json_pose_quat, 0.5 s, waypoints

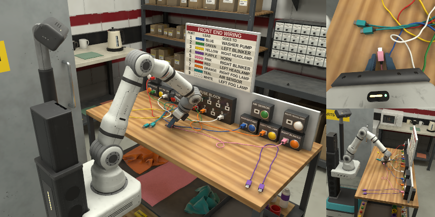R 502 46 20, -16 52 -84, 95 32 1, 26. Base. Camera -522 -926 748, 64 65 -41, 71 -70 0
{"arm": {"position": [0.502, 0.046, 0.020], "rotation": [0.227, -0.558, -0.780, -0.170], "gripper": 0.026}, "base": [0.000, 0.000, 0.000]}

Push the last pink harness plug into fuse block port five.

{"arm": {"position": [0.502, 0.047, 0.020], "gripper": 0.000}}
